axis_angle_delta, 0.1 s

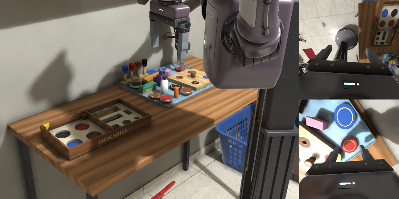R 113 -748 41, 0 0 -100, 7 -100 0, 68. L 271 130 418, 0 0 -100, 52 -85 0, 110. Base. Camera 366 1067 734, -5 -89 -44, -100 5 1

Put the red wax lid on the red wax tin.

right position: 0.1 0.0 -1.3; rotation: -0.54 -0.66 -0.52 0.8
left position: 0.0 0.0 0.0
base: 0.0 0.0 0.0
